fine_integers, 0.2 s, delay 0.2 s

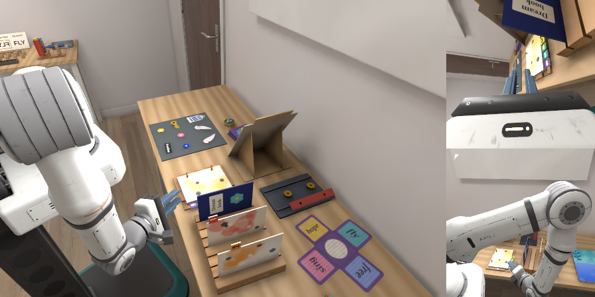R 221 -255 92, 92 33 -20, -7 -35 -93, 16. Base. Camera -20 -722 669, 53 58 -62, 73 -68 -2
22126,-25521,9221,-17138,8396,-10846,1561,0,0,0

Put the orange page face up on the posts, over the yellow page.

20664,-27864,12949,-19432,3880,-11625,1562,3,0,4
